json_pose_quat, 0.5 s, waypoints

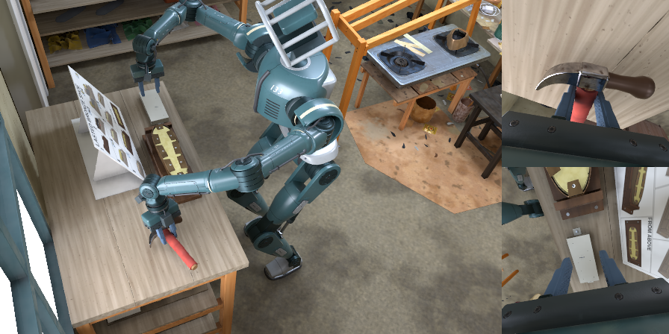R 458 -286 180, -2 0 -100, 100 0 -2, 46. L 571 267 51, -9 32 -94, -96 -29 0, 30. Base. Camera 763 1140 1476, -30 -57 -77, -91 40 7
{"right": {"position": [0.458, -0.286, 0.180], "rotation": [0.006, -0.707, -0.707, 0.006], "gripper": 0.046}, "left": {"position": [0.571, 0.267, 0.051], "rotation": [0.101, -0.791, 0.588, 0.135], "gripper": 0.030}, "base": [0.000, 0.000, 0.000]}

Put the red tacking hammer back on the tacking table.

{"left": {"position": [0.600, 0.274, 0.053], "rotation": [0.136, -0.593, 0.788, 0.099], "gripper": 0.000}}
